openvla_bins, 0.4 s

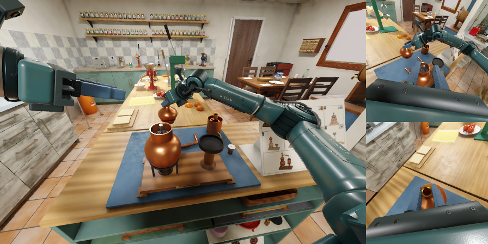R -76 -86 574, -60 25 76, 67 -38 64, 25. L -146 -63 262, 62 0 79, 74 35 -58, 33. Base. Head -17 31. Camera 457, 0 -86 -51

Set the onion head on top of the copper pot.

129 112 53 128 128 128 0 128 128 128 128 128 128 75 128 128 128 128 128
